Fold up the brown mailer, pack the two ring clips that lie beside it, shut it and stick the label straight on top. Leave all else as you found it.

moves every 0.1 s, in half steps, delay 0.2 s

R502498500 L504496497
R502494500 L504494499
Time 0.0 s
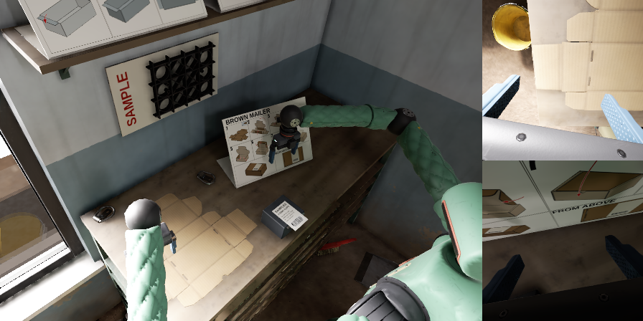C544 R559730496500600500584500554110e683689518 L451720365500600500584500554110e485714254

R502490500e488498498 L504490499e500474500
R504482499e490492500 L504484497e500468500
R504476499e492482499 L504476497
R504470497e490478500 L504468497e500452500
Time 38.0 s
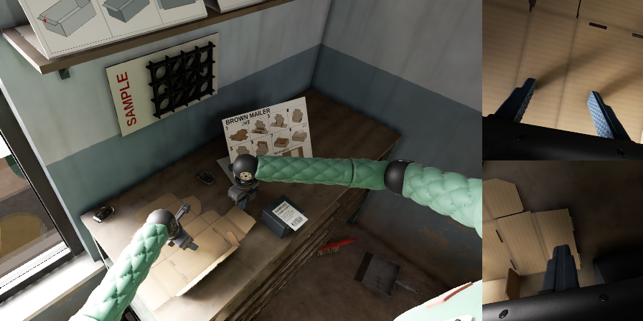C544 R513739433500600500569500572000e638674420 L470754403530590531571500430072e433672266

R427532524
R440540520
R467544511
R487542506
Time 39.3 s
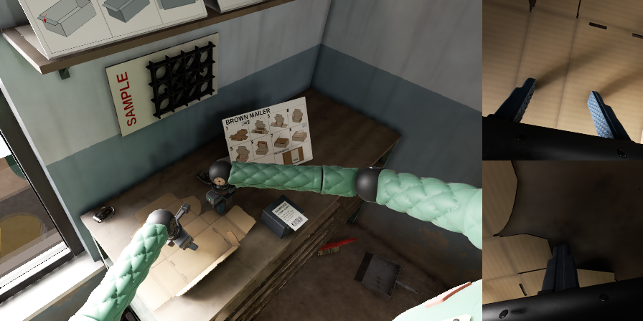C544 R496755439500600500570500572000e618678414 L470754403530590531571500430072e433672266

hold
R499494494
R499486494
R497476492
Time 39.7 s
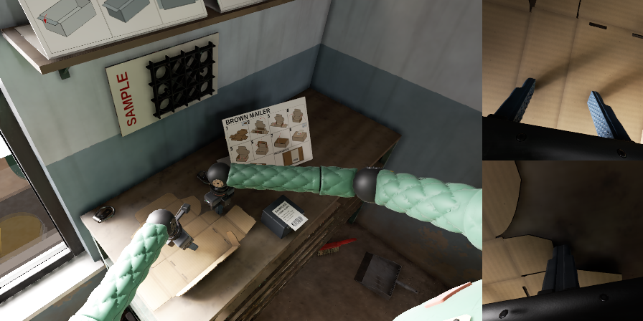C544 R495755438500600501570499571000e618678414 L470754403530590531571500430072e433672266

R494470491
R492468489
R490466485
R485468482497500505500
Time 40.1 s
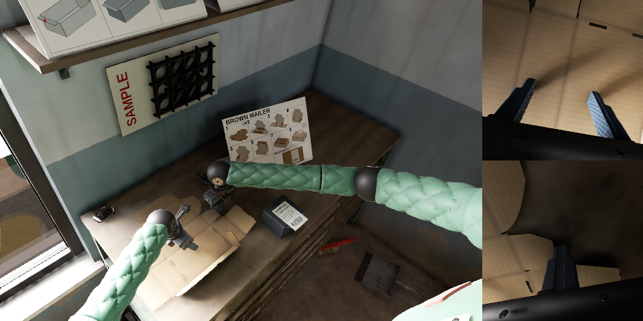C544 R494751437501600501570499571000e618677415 L470754403530590531571500430072e433672266

R485472482491500507500
R499486496484498515500
R516500514479498522500
R528528526475500524500
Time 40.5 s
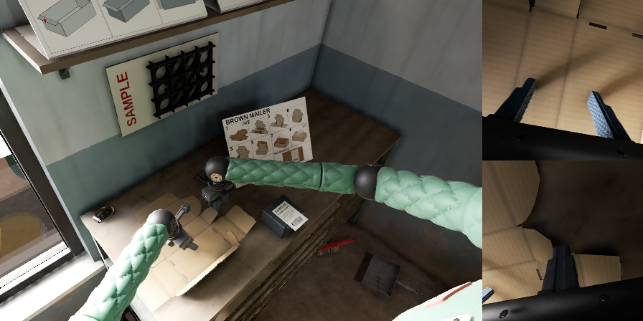C544 R492745435497600497570504571000e619677416 L470754403530590531571500430072e433672266

R524548523475502524500
R509544509482502517500
R495524493490500512500e492512489
R485502480490498512500
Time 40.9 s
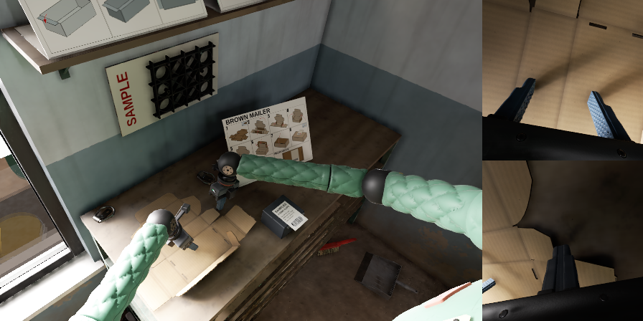C544 R496752439482596481568527569000e627682413 L470754403530590531571500430072e433672266

R483490480490500512500
R480480479491500507500
R476474474
R468474465
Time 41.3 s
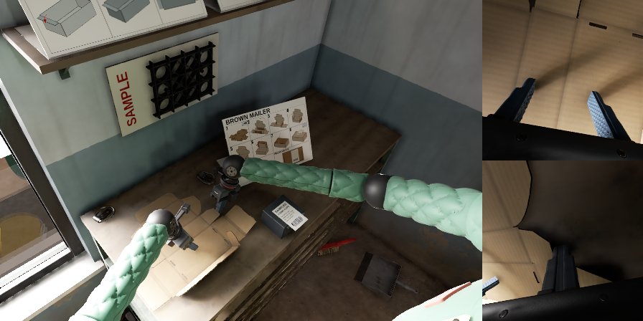C544 R493752436474593474565537567000e627683412 L470754403530590531571500430072e433672266

R463478461
R464482463
R466488463
R477496471
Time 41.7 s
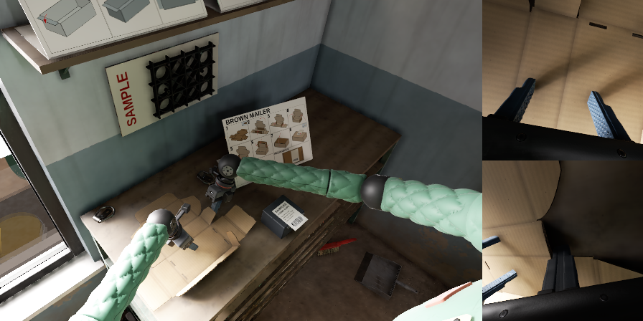C544 R487748430474593473565537566000e622683411 L470754403530590531571500430072e433672266

R485504480
R490512485
R487516484502500500500
R488518486511500490500
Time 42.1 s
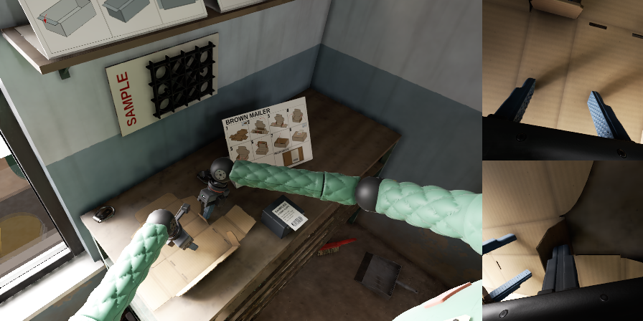C544 R482748425474593473565537566000e619685409 L470754403530590531571500430072e433672266

R490516489520500483500
R493514491525500476500
R497514494525500476500
R497508496518500485500
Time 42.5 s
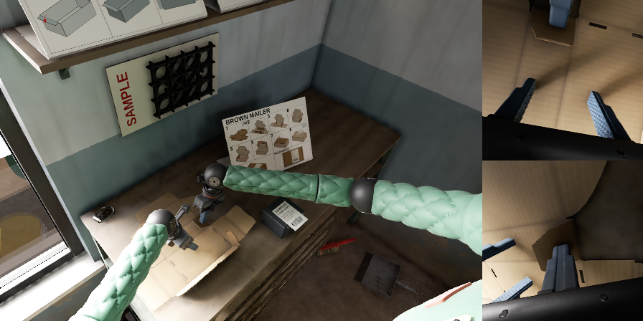C544 R480752422482597482567526569000e612683409 L470754403530590531571500430072e433672266

R502500500505500495500
R514470510495500505500e510488513
R523436519488500512500
R526416524493500507500
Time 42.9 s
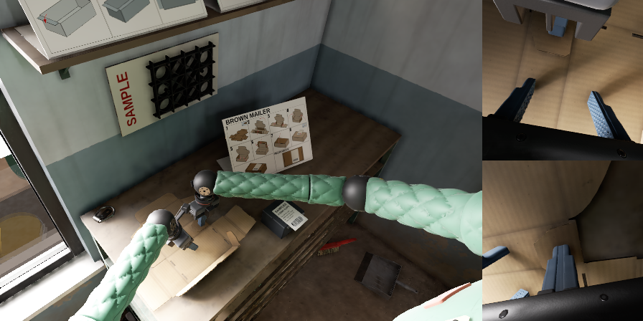C544 R479754422491599491569513571000e610682410 L470754403530590531571500430072e433672266

R521420519500500500500
R509448509
hold
hold
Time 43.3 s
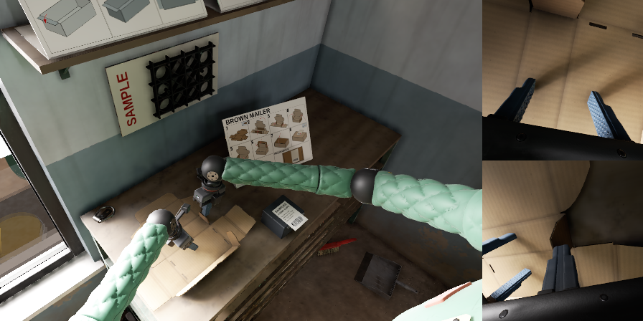C544 R484738426487598488569518571000e616677415 L470754403530590531571500430072e433672266

R500498500
hold
hold
hold
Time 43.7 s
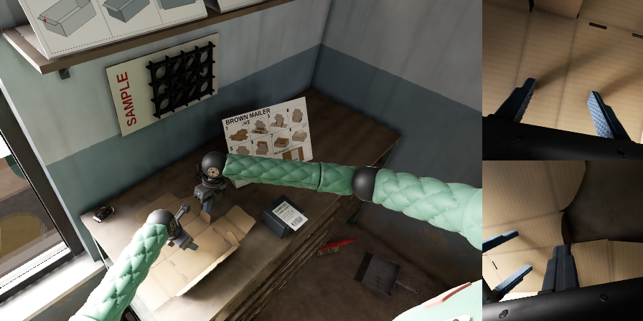C544 R484738426488598488569517571000e616677415 L470754403530590531571500430072e433672266

R502496500
hold
hold
hold
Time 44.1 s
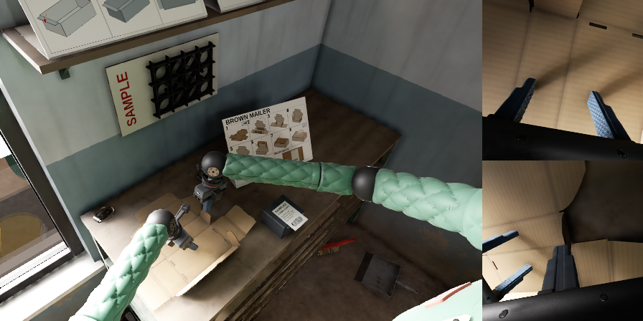C544 R484737426488598488569517571000e616677415 L470754403530590531571500430072e433672266

R496492490503482506540 L504500497
R491486479504464512540 L500476500498500502460
R485486472506452515540 L500444500500500502460
R485490468507446517540 L503418491500500502460
R487494468507446517540e488490504 L510424460498498512460
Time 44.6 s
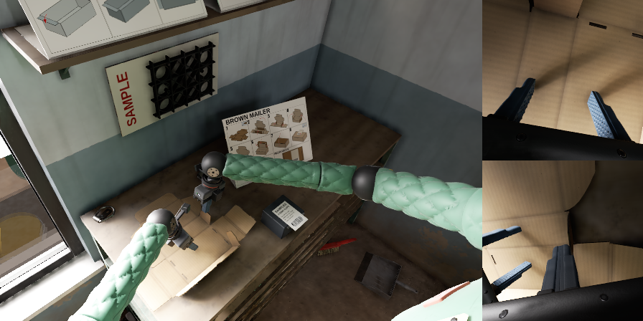C544 R482736424485598487555519581019e617677416 L469751404529591530571500430070e431670265

R487498468507446517524 L516438433498496523462
R485500468507444519500 L518464410498496529500
R485502470505444517500 L519486402498496529500
R483504472505444517500 L520498398497496529500e486488450
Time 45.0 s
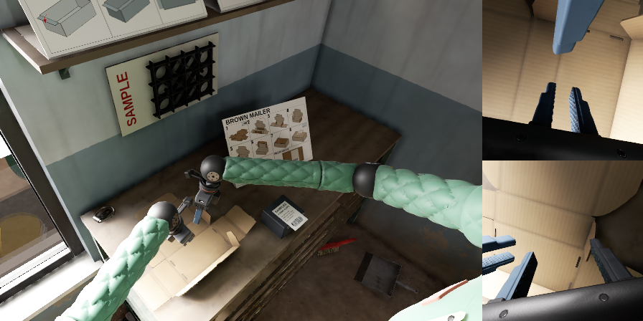C544 R478736417478597485518519597072e617675417 L471737394519593530572507431000e425664256

R484506474507446517500 L518500400497496529500
R485508472507446519500 L518500400497496529500
R487510472507446519500 L520500398497496529500
R488514474505446517500 L521500403496496527500
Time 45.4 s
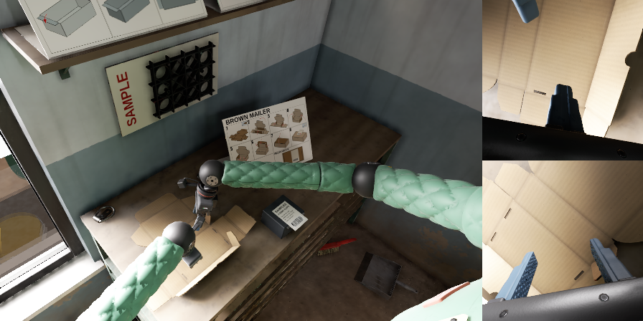C544 R474737412474594480476514596072e616675417 L474737373498596529571522433000e423661243

R488518476505446517500 L518500410496496527500
R491526481504450515500 L514502425498496523500
R496538485506458513500 L513500441497498517500
R499548492504476510500e477510485 L509500466498498511500
